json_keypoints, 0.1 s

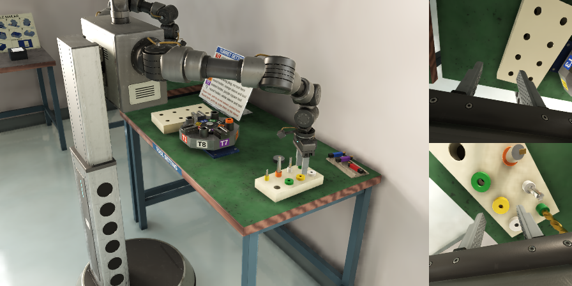R 514 -492 88, 0 0 -100, 42 91 0, 53. L 440 399 232, 0 0 -100, -3 -100 0, 58. Base. Camera -513 -1501 889, 48 75 -45, 84 -54 0
{"right": {"points": [513.4, -491.7, 208.3, 498.5, -524.7, 88.3, 529.0, -458.4, 88.4]}, "left": {"points": [440.3, 399.3, 352.3, 439.2, 360.0, 232.4, 441.3, 438.0, 232.2]}, "base": [0.0, 0.0, 0.000]}

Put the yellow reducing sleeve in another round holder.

{"right": {"points": [513.3, -491.6, 205.3, 498.5, -524.5, 85.2, 529.1, -458.2, 85.4]}, "left": {"points": [440.3, 399.4, 352.2, 439.3, 360.0, 232.3, 441.4, 438.1, 232.1]}}
